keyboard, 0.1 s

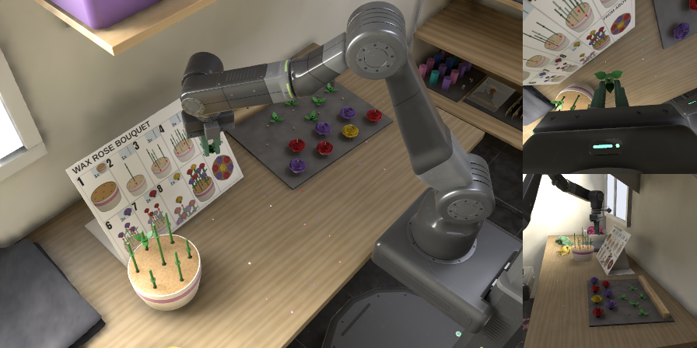R -121 908 864, 0 100 0, 95 0 30, 15. Base. Camera 1988, 0 76 65, 100 0 0

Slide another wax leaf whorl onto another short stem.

> a10 r5 s22 x2
